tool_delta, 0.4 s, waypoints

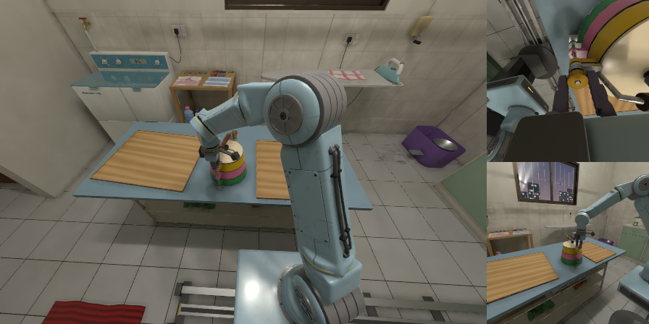R -115 489 424, -1 100 0, 8 0 100, 27. Base. Camera 674, 0 74 67, 100 0 0

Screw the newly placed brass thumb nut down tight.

R510505501500500601492 B500500500
